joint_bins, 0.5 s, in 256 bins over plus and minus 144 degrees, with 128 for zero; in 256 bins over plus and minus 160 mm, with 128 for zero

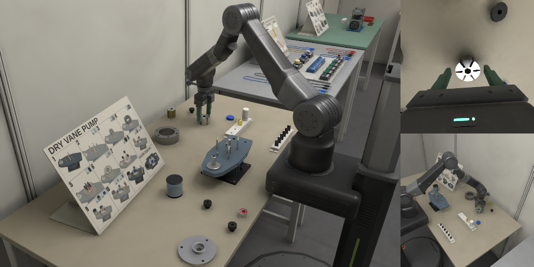R joints 18 62 67 0 51 -18, 615 -248 41, 0 0 -100, -1 -100 0, 78. Torso joints 525. Base. Camera -133 1116 799, 43 -76 -48, -87 -50 1

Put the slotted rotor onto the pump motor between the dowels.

128 129 128 128 127 128 107 128 128 128 128
